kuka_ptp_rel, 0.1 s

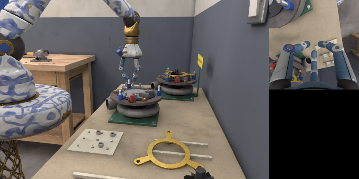R joints -41 31 5 98 -6 52 -78, 405 325 108, 2 -4 -100, -60 80 -4, 26, tips 0 -21 147, 18 10 146, -18 11 147. Torso joints 522. Base. Camera 580 -574 317, -17 94 -28, 98 18 1

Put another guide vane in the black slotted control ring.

PTP_REL {A1 -2.30, A2 2.42, A3 0.51, A4 -2.13, A5 0.07, A6 -0.33, A7 2.95}
GRIP(26.2)
